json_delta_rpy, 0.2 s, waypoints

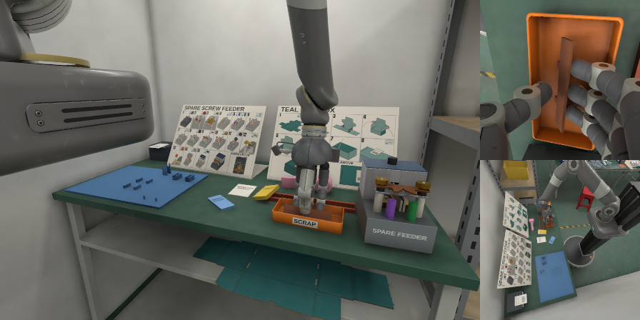R 496 -238 840, -19 0 -98, 98 1 -19, 17, tips 0 -21 176, 30 19 178, 0 19 178, -30 19 179. Base. Camera -99 -325 1130, 87 40 -27, 42 -91 -1

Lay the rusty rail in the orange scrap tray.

{"arm": {"position": {"x": 0.1, "y": -0.1, "z": 8.2}, "thumb": {"thumb_x": 0.0, "thumb_y": -0.8, "thumb_z": 0.0}, "index": {"index_x": 0.0, "index_y": 0.0, "index_z": -0.1}, "middle": {"middle_x": 0.0, "middle_y": -0.6, "middle_z": -0.1}, "ring": {"ring_x": 0.0, "ring_y": 0.6, "ring_z": 0.0}}, "base": {"forward": 0.0, "left": -0.1, "turn_left": 0.0}}
